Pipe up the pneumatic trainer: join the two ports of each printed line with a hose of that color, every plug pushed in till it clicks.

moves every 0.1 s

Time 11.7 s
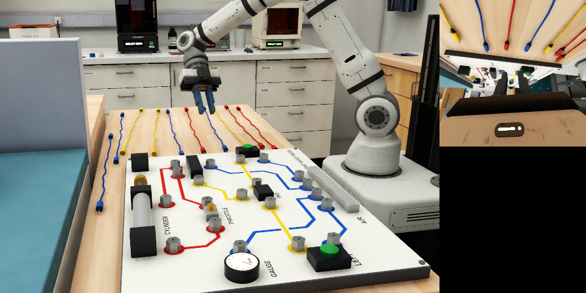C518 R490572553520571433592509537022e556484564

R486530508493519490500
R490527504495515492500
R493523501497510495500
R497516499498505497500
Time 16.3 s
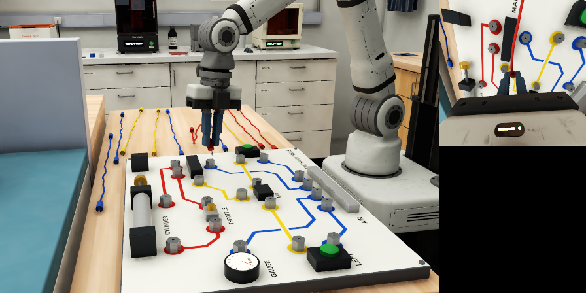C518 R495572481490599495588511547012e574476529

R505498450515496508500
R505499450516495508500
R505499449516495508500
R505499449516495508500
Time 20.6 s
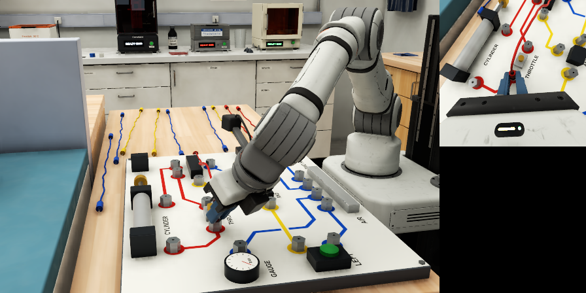C518 R498585426459577548575499566012e566513475

hold
R500497500500500501510
R500499500
hold
hold
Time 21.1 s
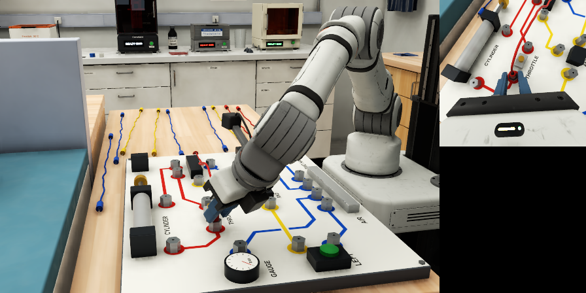C518 R498585426458577548575500566022e566512475

R502499498
R504494495501499499500
R508486492501497498500
R510478490502494495500
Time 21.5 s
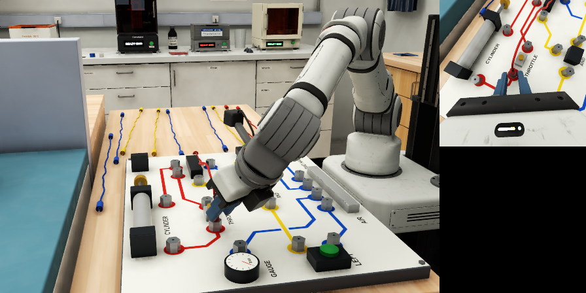C518 R500582424458577548574498567022e567512474

R510469492504490492500
R508465496506486488500
R504466505507483485500
R500470514508480483500
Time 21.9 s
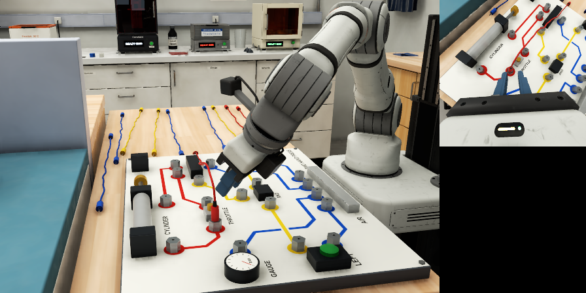C518 R503568422462580546558482580022e569509477

R496478523509479481500
R495486530509478481500
R493494539509478481500
R493500544509478481500
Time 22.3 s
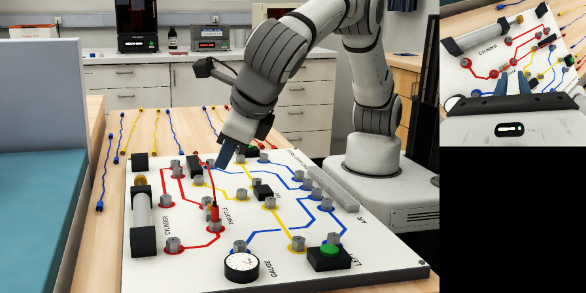C518 R501562435470584546521459589022e568500486

R492504547509479481500
R491506549509479481500
R491507550509478481500
R491507550509478481500
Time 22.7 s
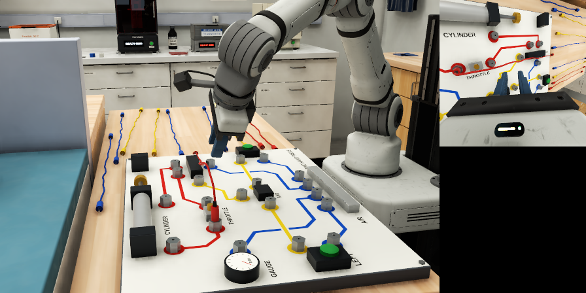C518 R498564453478585548485448584022e566492497

R491508549509478481500
R491508549509478481500
R491507549509478482500
R491507550509479482500
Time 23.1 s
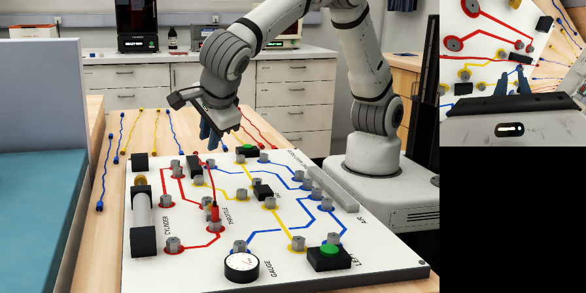C518 R493568477485583554441449563022e565488506

R491507550509479481500
R491507549509478481500
R491508548509478481500
R491509547509478481500
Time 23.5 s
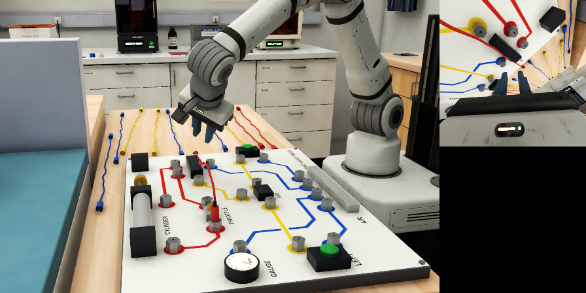C518 R490571498490579560413464533022e562486514

R491511545509478482500
R491512543508479482500
R492514540508481483500
R493517535507483486500
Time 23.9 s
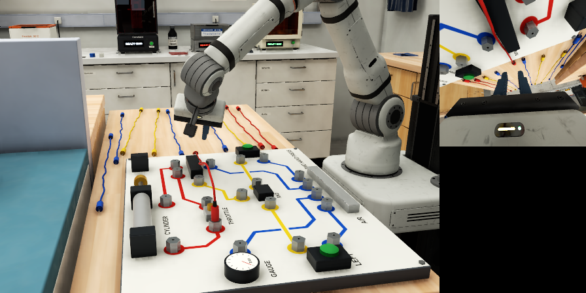C518 R486577517491574567401487500022e559486519

R495517527505487490500
R496515521504491493500
R497512513502495496500
R499508506501498498500
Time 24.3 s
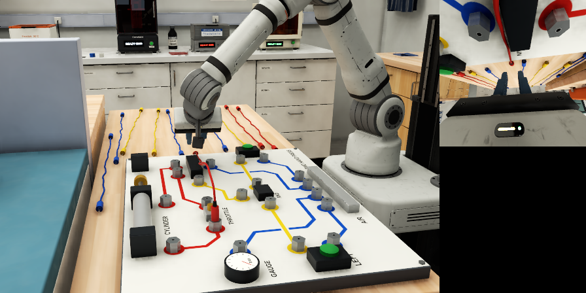C518 R484583527489571570401499485022e556487521

R500503502
hold
R500500500
hold
hold
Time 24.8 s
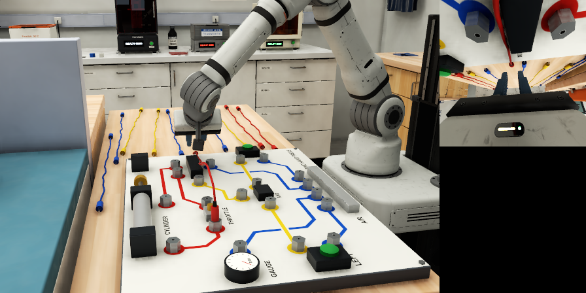C518 R484584527489571570401500485022e556487520

R499504507
R499509514
R498514518
R498516519
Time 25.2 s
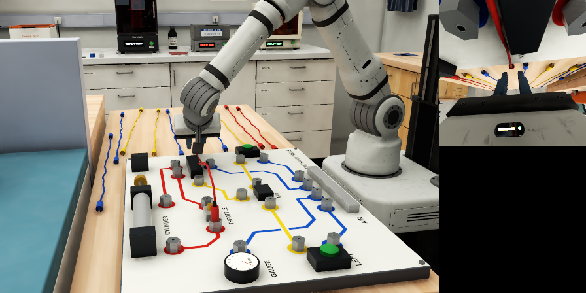C518 R483589533490571570401500485022e554488522

R499517514
R500516507
R500513502
R500510501
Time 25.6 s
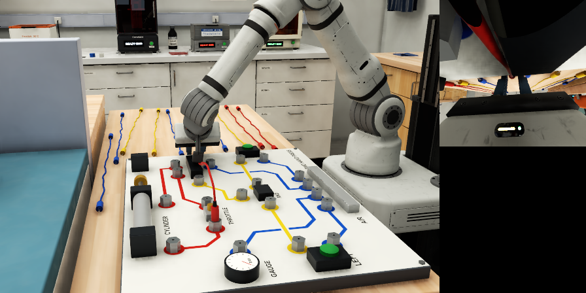C518 R483595536490571570401500485022e551490522

R500505500
R500502500
hold
R500502500499500500478
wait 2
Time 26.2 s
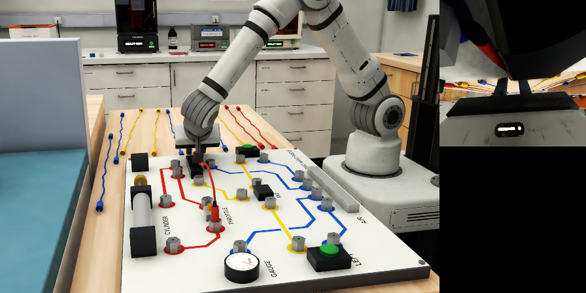C518 R483595536489571570401500485022e550490522

hold
hold
hold
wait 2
R499498499500500501500
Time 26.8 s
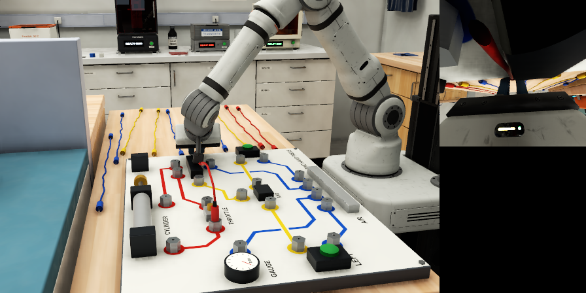C518 R483595536490571570401500485012e550490522

R498491497499500502500
R499479494498502505500
R500468489496504508500
R500462481493507512500
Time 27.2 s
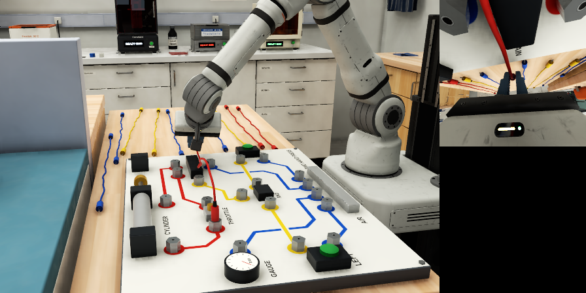C518 R482586532486573567401490489012e555486523

R499459474491509516500
R499460466489510519500
R498462460488510519500
R498467455487509518500
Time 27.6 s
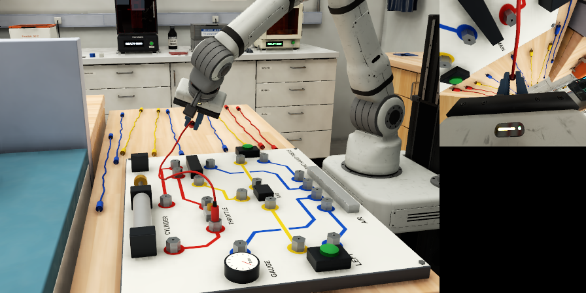C518 R482569517474578557407464508012e567480525

R498471452486509517500
R499474450486509516500
R499475449485509515500
R499476448484509514500
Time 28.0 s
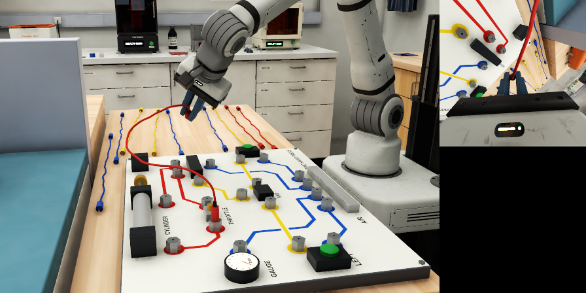C518 R481557495462581545421447529012e573478522

R499476448483509513500
R499476448483510512500
R499475448483510511500
R499475448482510510500
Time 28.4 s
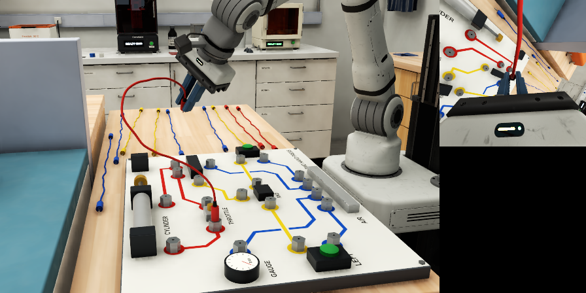C518 R481547473453583530436445554012e575479518

R500475447481510509500
R500476447480510509500
R499476447480510508500
R499475448480510507500
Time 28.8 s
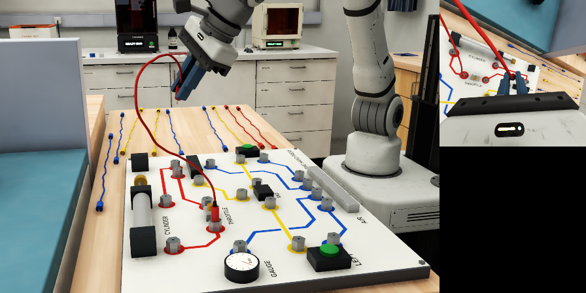C518 R481536450447583513453458577012e574481512

R500477447479511505500
R500480446479511504500
R500485446479511503500
R500494447480512502500
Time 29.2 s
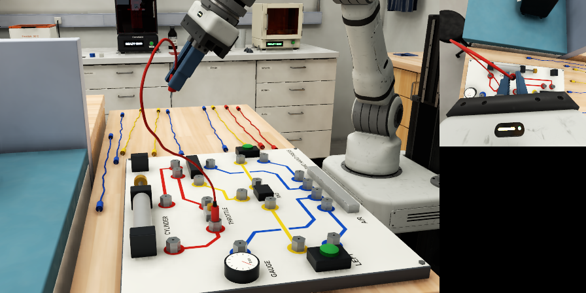C518 R481528427443582497470482594012e572486503

R501504450481513500500
R501519457485512497500
R501532467489512495500
R501543478494511494500
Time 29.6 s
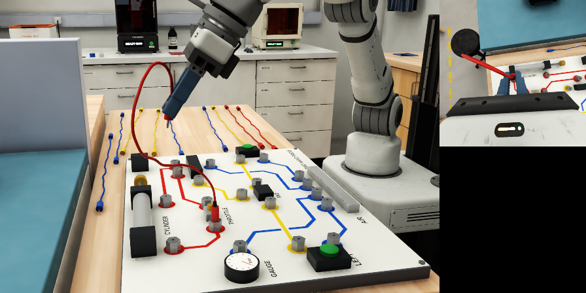C518 R481538410446584491488502599012e567496492

R502549488498509493500
R502553496500508493500
R502554501501508493500
R501551502502507494500
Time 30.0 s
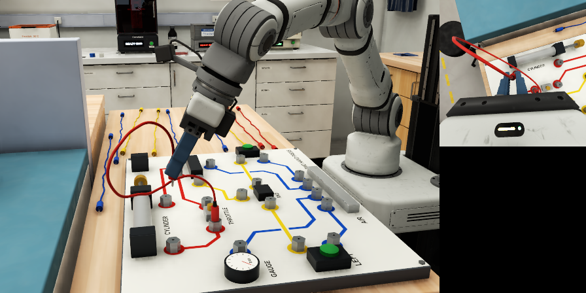C518 R482561408454589498501503600012e563503486

R499547502502506495500
R498539501502504496500
R498529501501503497500
R499518501
